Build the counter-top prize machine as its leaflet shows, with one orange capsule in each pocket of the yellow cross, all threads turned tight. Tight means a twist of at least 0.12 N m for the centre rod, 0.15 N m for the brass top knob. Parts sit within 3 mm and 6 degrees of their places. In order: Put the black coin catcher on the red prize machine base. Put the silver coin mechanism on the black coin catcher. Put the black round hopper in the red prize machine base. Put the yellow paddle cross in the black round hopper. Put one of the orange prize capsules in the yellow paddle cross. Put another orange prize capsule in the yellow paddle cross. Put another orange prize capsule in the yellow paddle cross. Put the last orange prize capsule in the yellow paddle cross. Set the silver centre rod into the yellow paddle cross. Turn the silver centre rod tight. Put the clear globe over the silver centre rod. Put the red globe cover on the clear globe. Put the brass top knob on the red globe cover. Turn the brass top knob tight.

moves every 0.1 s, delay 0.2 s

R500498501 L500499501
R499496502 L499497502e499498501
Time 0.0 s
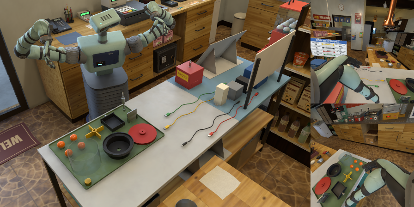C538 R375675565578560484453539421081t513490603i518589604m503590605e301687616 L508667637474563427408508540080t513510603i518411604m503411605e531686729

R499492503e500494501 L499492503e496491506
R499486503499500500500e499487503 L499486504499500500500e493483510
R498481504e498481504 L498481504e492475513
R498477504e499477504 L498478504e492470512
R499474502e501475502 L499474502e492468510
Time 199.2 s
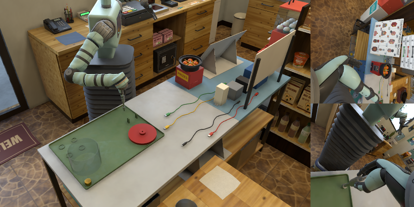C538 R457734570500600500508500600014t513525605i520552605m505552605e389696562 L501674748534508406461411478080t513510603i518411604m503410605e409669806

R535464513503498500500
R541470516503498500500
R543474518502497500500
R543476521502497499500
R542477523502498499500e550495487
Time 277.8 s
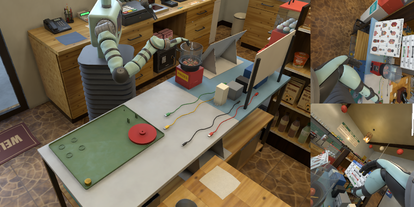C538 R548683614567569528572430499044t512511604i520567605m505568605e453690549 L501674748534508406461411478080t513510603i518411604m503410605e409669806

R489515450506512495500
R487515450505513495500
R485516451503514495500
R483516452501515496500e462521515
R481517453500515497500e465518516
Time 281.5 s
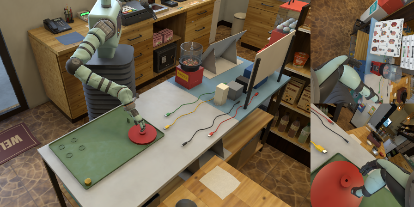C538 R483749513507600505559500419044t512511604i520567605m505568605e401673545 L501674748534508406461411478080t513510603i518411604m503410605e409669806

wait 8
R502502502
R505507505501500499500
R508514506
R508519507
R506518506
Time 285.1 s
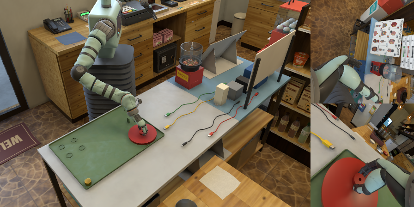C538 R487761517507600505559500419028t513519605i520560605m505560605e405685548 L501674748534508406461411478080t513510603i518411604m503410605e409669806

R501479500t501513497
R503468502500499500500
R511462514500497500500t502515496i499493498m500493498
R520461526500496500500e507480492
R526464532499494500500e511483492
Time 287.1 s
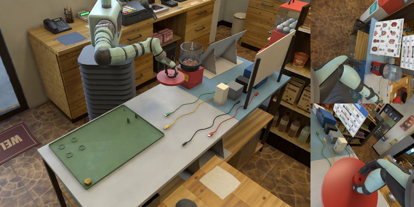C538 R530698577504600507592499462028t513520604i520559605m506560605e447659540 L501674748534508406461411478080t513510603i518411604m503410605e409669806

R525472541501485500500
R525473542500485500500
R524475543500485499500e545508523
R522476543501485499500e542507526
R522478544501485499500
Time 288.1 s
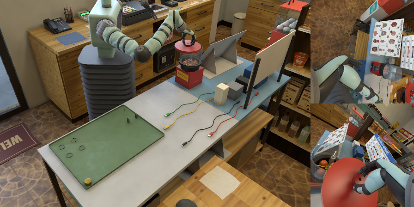C538 R556674625499600508598500518028t513520604i520559605m506560605e493663568 L502675748534508406461411478080t513510603i518411604m503410605e409669806

R516500547501487499500e523505539
R514507542500488500500e517510536
R509513527500492500500
R503514512501496499500
R500509502
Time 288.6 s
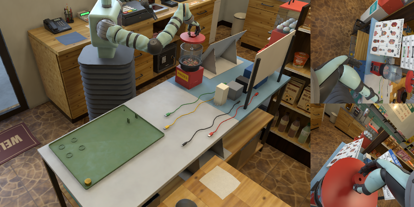C538 R565675651495600507591501542028t513520604i520559605m506560605e504665587 L502675748534508406461411478080t513510603i518411604m503410605e409669806

hold
hold
hold
hold
hold
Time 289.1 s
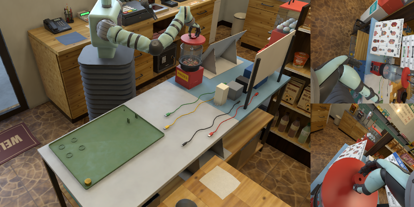C538 R566678653496600508590500544028t513520604i520559605m506560605e504667588 L501675748534508406461411478080t513510603i518411604m503410605e409669806

R498498498
R497498497
hold
hold
R499497499
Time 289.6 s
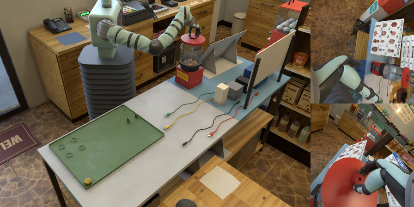C538 R566679652496600508590500544028t513520604i520559605m506560605e504667587 L502675748534508406461411478080t513510603i518411604m503410605e409669806

hold
hold
hold
Rt502514497m499492498
hold
hold
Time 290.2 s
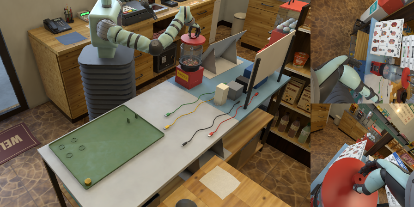C538 R566678652496600508590500544028t513520604i520559605m506560605e504667587 L502675748534508406461411478080t513510603i518411604m503410605e409669806

hold
R498499499
R498501499
R498503499
R498504499500500499500
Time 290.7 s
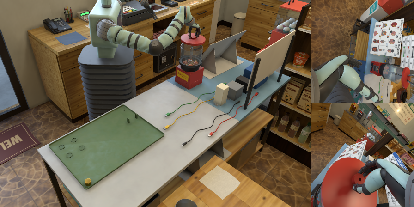C538 R566679652496600508590500544028t513519604i520559605m505560605e504667587 L502675748534508406461411478080t513510603i518411604m503410605e409669806

R497503499
R497503499t500514496m500493497
R498504499
R499504499
R499503499
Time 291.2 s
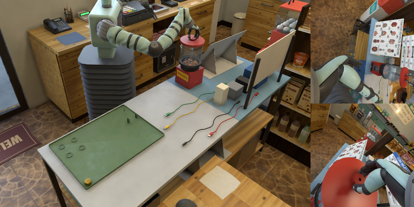C538 R565682652497600508590499544027t513519604i520559605m505560605e503669587 L502675748534508406461411478080t513510603i518411604m503410605e409669806

R499503499
R499503499
R498504499
R498504499
R499503499
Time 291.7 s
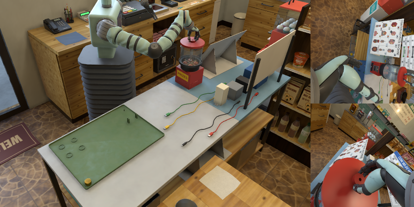C538 R565685653497600508590499544027t513519604i520559605m505560605e502671586 L502675748534508406461411478080t513510603i518411604m503410605e409669806

R499503499
R498503499
R498503498
R499503498
R499504499
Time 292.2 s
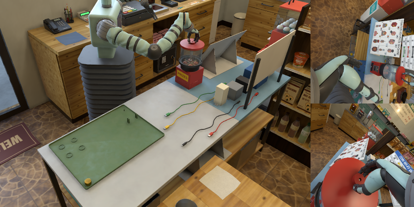C538 R565688653497600508590499544027t513519604i520559605m505560605e502673586 L502675748534508406461411478080t513510603i518411604m503410605e409669806

R499504499
R499503499
R498503499
R498502499
hold
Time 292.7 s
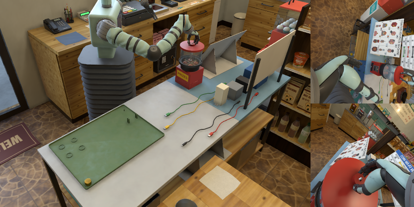C538 R565691652497600508590499544027t513519604i520559605m505560605e501675586 L502675748534508406461411478080t513510603i518411604m503410605e409669806

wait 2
Rt500507499i500497500m500496499
Rt500501500i500500501m500499500
Rt500499500i500501500m500501500
R499499499t500499500i500502500m500502500
Rt500498500m500502500
Rt500498500i500503500m500503500
Rt500495500i500505500m500504500
hold
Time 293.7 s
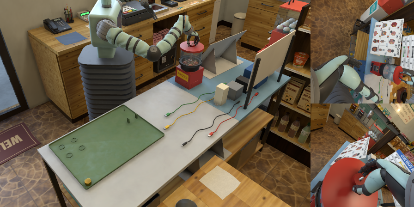C538 R565692653497600508590499544034t512516604i520562606m505563605e501675586 L502675748534508406461411478080t513510603i518411604m503410605e409669806

hold
Rm501502500
hold
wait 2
R499493499
R499487498500500499500
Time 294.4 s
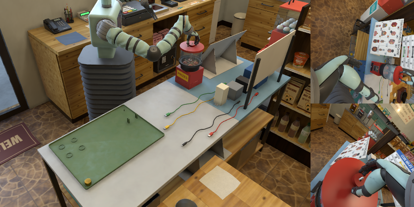C538 R565692653497600508590499544042t512512604i520566606m506567605e501675586 L502675748534508406461411478080t513510603i518411604m503410605e409669806

R499479498
R498473499
R498475499
R499482499
R499490499
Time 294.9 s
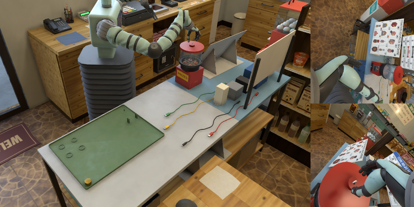C538 R565682652498600508590499544042t512512604i520566606m506567605e503669586 L502675748534508406461411478080t513510603i518411604m503410605e409669806

hold
hold
hold
B498498499
B493491494
B486482488
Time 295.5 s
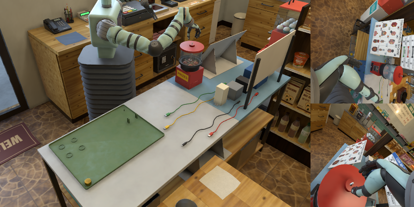C538 R565680652498600508590499544042t512512604i520566606m506567605e503667586 L502675748534508406461411478080t513510603i518411604m503410605e408669805

B479474483
B473466478
B468459473
B463454470
B461452468
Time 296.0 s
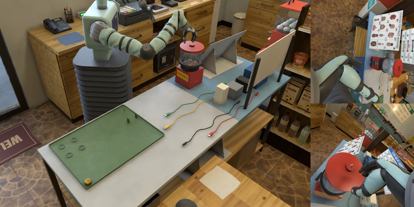C538 R553680630498600508592499538042t512512604i520566606m506567605e483668564 L495675730528508404460411480080t513510603i518411604m503410605e405669791

B460451468
B460451468
B462453469
B465457471
B470463476
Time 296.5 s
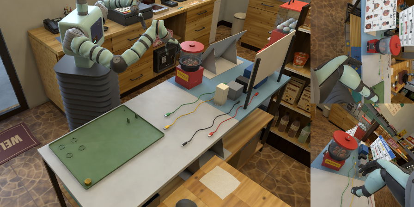C538 R523680590499600508596499527042t512512604i520566606m506567605e446667534 L478674695516508402458411485080t513510603i518411604m503410605e396669767

B476470481
B483478486
B490488491
hold
hold
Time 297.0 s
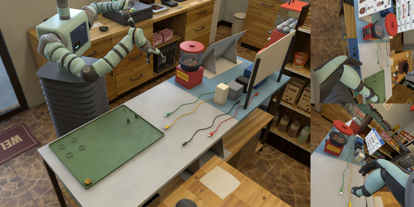C538 R501679565500600508598498519042t512512604i520566606m506567605e425668518 L464674674509509401456411488080t513510603i518411604m503410605e391669755

hold
hold
hold
hold
hold
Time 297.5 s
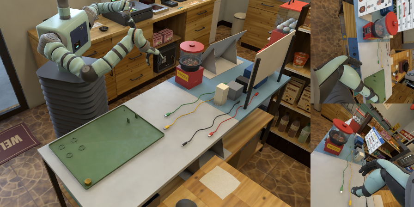C538 R503680566500600508598499519042t512512604i520566606m506567605e425668518 L466675675508508401457411489080t513510603i518411604m503410605e391669755

hold
hold
R493500492501501497500
R484502482502503493500
R474505470503505490500
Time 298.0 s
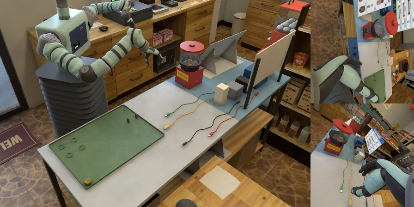C538 R502680566500600508598498519042t512512604i520566606m506567605e423669517 L465675675509508401457411489080t513510603i518411604m503410605e391669755

R467509461503506487500t500502500i500499500m500498500
R465513458503506486500t500505500i499497500
R466514458502506487500t500502500i500499500e442528476
R468515459501507489500e442525482
R468516460500507490500t500499500e441520487
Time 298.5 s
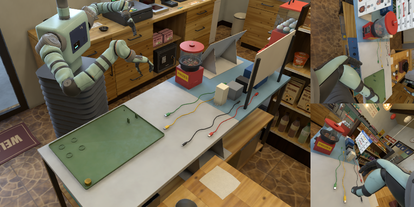C538 R487685547524596512597475508038t512515605i520564606m506565605e397682500 L465674674509508401456411489080t513510603i518411604m503410605e390669755

R468516460499507491500e440517491
R469517458498508492500
R470518458498508493500
R470518458497508494500
R471518458497509496500
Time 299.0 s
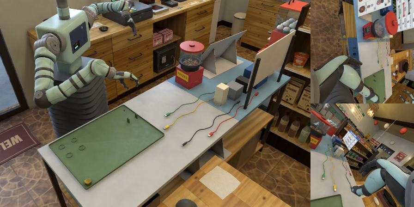C538 R471694524542590507591458495038t512514605i520565606m506565605e365690496 L465675675508508401457411489080t513510603i518411604m503410605e391669755

R472518458497509497500
R474519457497509499500
R475520457497509501500e470504510
R476521457498509502500
R476520456498509503500
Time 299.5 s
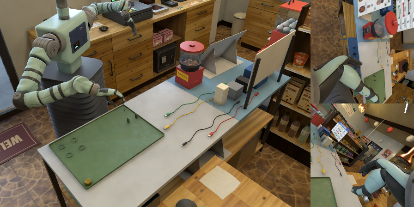C538 R456704501548588495586452484038t512514605i520565606m506565605e342692500 L465674675509508401456411489080t513510603i518411604m503410605e391669755

R477520456499509505500
R478521457500509506500
R479521457500509507500
R480521456501508508500
R480522456503508509500
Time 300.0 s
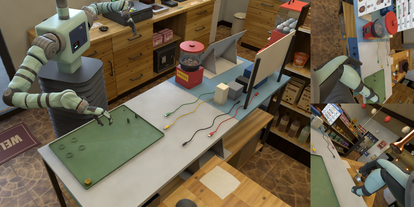C538 R444716477539591487586459471038t512514605i520565606m506565605e334688501 L465674675509508401456411489080t513510603i518411604m503410605e391669755

R481522457504508510500
R482522457504508510500
R482523457505508511500e516494492
R483525458506508511500
R484528460506507511500
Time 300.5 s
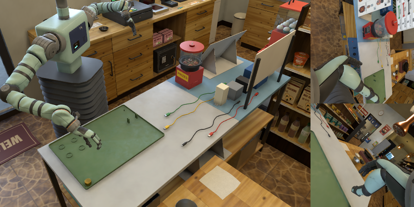C538 R433729452521597489587477456038t512514605i520565606m506565605e339681496 L465674674509508401456411489080t513510603i518411604m503410605e391669755

R485531463506506510500
R488532469505506509500
R493527482503504506500
R497519493501502503500
R499509498500501502500
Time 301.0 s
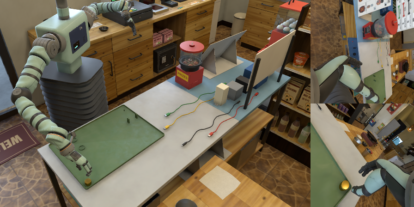C538 R424746433502600499583498445038t512514605i520565606m506565605e354687495 L465674674509508401456411489080t513510603i518411604m503410605e391669755

hold
R500499501
hold
hold
hold
